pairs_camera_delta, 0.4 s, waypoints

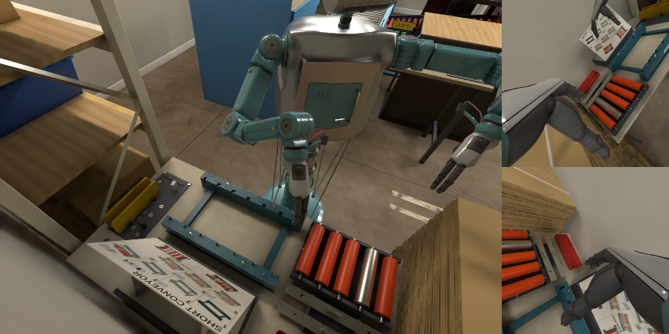R 128 101 679, -1 65 76, 2 76 -65, 96, tips 15 -12 123, 21 106 124, 4 106 125. L 558 24 694, -1 65 76, 70 -54 48, 96, tips 15 12 123, 21 -106 124, 4 -106 125. Base. Camera 941, 1 -65 -76

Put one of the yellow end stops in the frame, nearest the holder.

R: position x=-36 y=+4 z=+0 rotation rx=-0.7 ry=+2.1 rz=+4.3 | L: position x=+0 y=+0 z=+0 | base forward=+0 left=+0 turn_left=+0.0
